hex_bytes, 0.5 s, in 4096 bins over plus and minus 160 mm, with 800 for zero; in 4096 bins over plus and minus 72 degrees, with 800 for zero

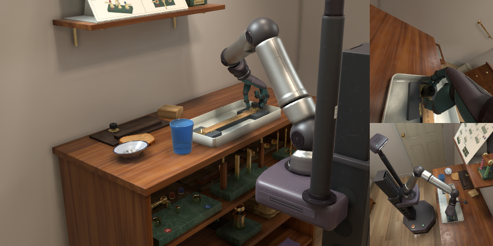R 270 591 1847, 0 100 0, 96 0 28, 38, tips 15 21 124, 24 73 125, 6 74 125, -10 41 63, -22 40 57. Base. Camera 642, -1 34 94, 100 3 0

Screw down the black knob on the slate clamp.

7ED7ED81380E80122B9B78008008008008008008008008008027FF81B8097F881E800800800
